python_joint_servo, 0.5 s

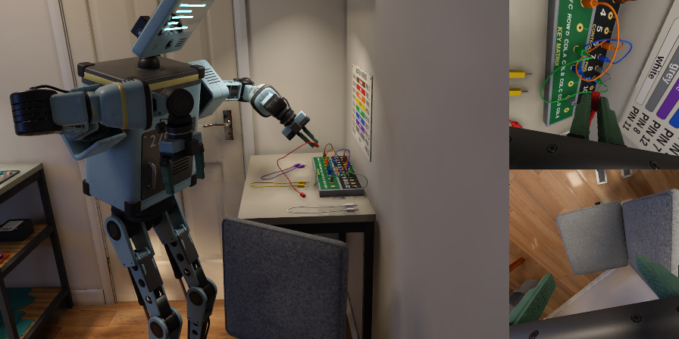R joints 131 58 -110 122 -75 86 -119, 377 -264 247, 0 0 -100, 1 100 0, 110. L joints -36 80 37 135 36 -66 -15, 400 465 161, 66 24 -71, 63 35 70, 11. Torso joints 499. Base. Camera 1125 -1091 637, -51 80 -32, 85 52 -6
right.servo_j([2.284, 1.009, -1.925, 2.128, -1.309, 1.498, -2.070])
right.gripper.move(0.110)
left.servo_j([-0.635, 1.388, 0.645, 2.358, 0.625, -1.145, -0.257])
left.gripper.move(0.011)
torso.move(0.499)
base.move(0.000, 0.000, 0.000)

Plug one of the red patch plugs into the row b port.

right.servo_j([2.284, 1.008, -1.925, 2.127, -1.309, 1.499, -2.070])
left.servo_j([-0.518, 1.092, 0.731, 2.206, 0.722, -1.145, 0.060])
left.gripper.move(0.000)
